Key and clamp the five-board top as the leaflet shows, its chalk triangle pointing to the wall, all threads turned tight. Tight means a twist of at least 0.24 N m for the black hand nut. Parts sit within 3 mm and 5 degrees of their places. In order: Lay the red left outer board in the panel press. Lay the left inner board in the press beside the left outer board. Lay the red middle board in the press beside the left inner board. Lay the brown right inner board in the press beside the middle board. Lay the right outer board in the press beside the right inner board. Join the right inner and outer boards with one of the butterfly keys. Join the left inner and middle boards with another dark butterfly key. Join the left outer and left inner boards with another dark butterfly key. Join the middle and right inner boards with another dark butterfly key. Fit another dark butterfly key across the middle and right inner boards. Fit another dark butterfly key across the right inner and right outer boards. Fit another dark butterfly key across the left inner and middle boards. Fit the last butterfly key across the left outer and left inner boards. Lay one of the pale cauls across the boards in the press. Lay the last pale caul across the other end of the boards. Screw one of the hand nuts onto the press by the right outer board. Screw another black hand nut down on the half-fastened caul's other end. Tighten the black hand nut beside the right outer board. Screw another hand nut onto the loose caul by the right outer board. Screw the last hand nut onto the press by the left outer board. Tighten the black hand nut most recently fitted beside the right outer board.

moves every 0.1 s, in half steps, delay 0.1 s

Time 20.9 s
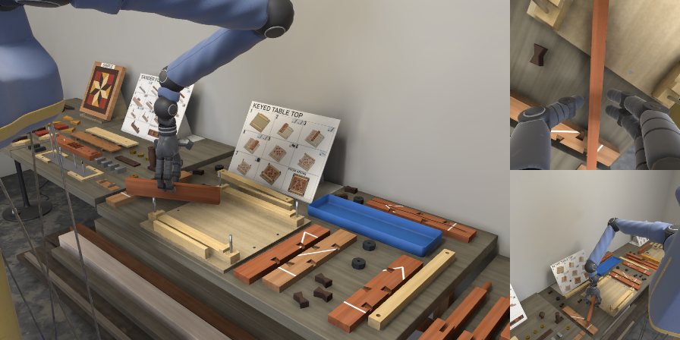C523 R426668627499600502476502403034t500471677i515528678m485528678e508528580

R498498500t500507500i500493500m500493500
Rt500508497i500494498m500494498
Rt500517492i500487495m500487495
Rt500527486i500479491m500478491
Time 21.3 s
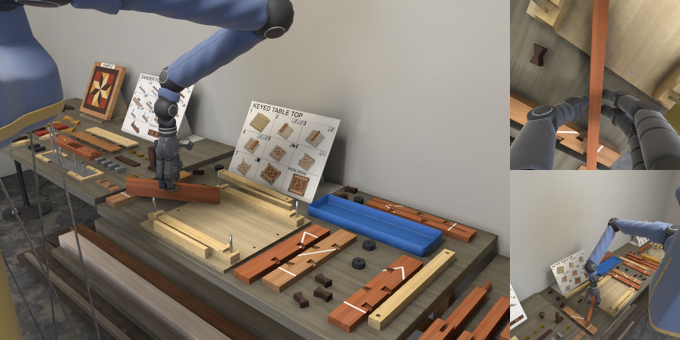C523 R426668627499600502476502403016t500480676i515519678m485519678e508528580

Rt500528486i500478490m500478490
Ri500478490m500477490
hold
hold
hold
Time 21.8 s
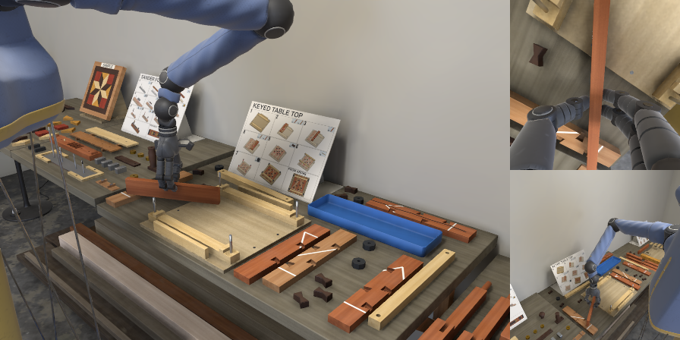C523 R426668627499600502476502403014t500482675i515518677m485518678e508528580

hold
R496494500
hold
hold
R498494498
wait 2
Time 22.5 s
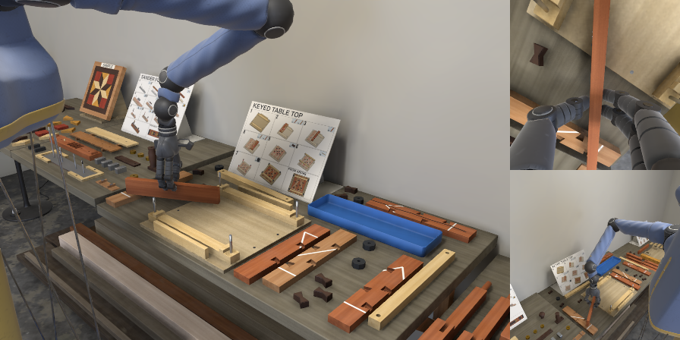C523 R426667627499600502476502403014t500482675i515518677m485518678e508528580

R496488500502498500500
R496476500504496500500
R496460500508490498500
R494446502512482496500e516468486
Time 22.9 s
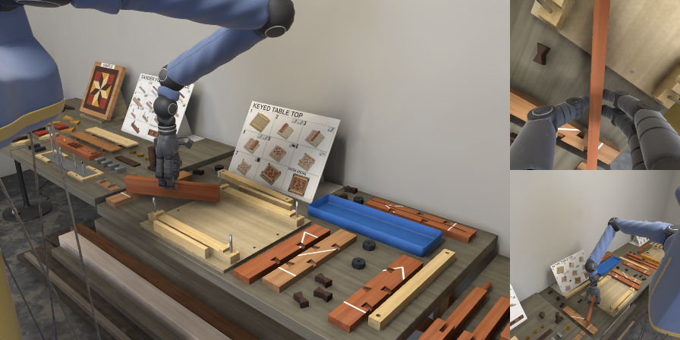C523 R425664627499600504478504403014t500482675i515518677m485518678e509526578

R490438504518474496500e520468476
R490438506524468498500e525470458
R492450506526464500500
R490466508526462500500
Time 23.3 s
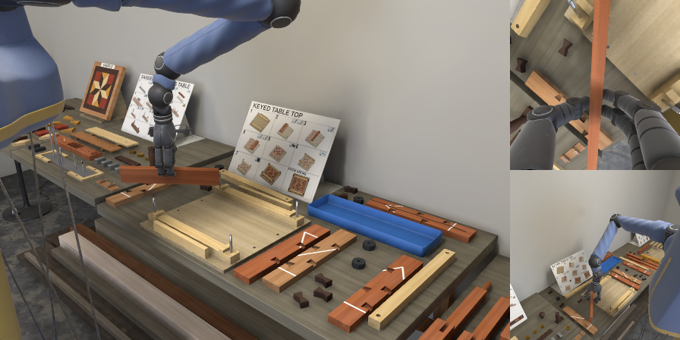C523 R424652629499598520500520402014t500482675i515518677m485518678e514519571

R490490506528464502500
R492512508528464506500
R494528508528462508500
R496536508528462510500
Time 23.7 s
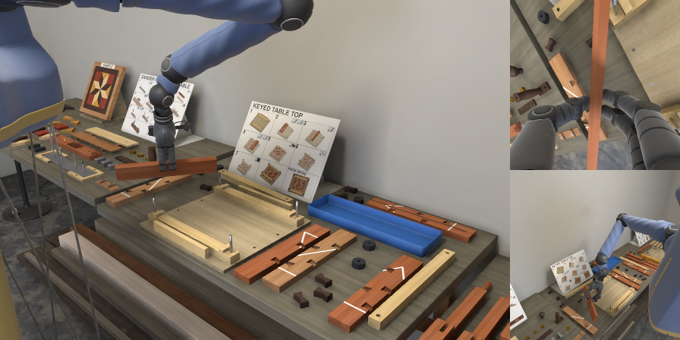C523 R422652632489593536526538411014t500482675i515518677m485518678e521525554

R496540506528464512500
R496540508528464514500e511528430
R496542510526464516500
R496542510526464518500
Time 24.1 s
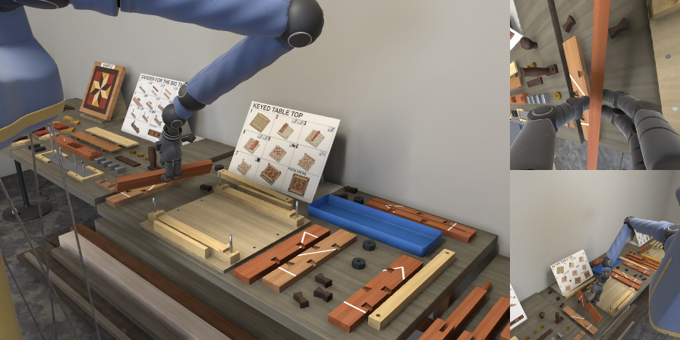C523 R420661634470583547545556430014t500482675i515518677m485518678e523531541

R498540506522466516500
R498534506518472514500
R498524506514480512500
R498514500508488508500
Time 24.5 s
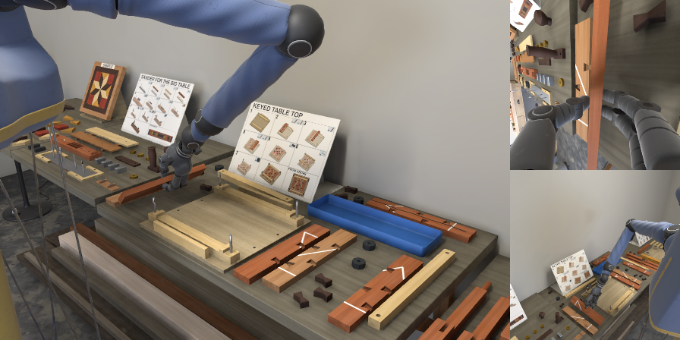C523 R419669637450572549552570451014t500482675i515518677m485519678e522537538

R498504498504494504500
R498498498502498502500
hold
hold
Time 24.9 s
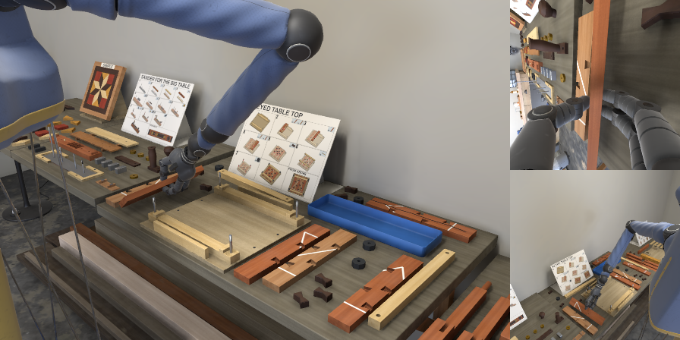C523 R419671637446569549552573455014t500482675i515518677m485518678e522537538

R498498500
hold
R498498500
R498500500
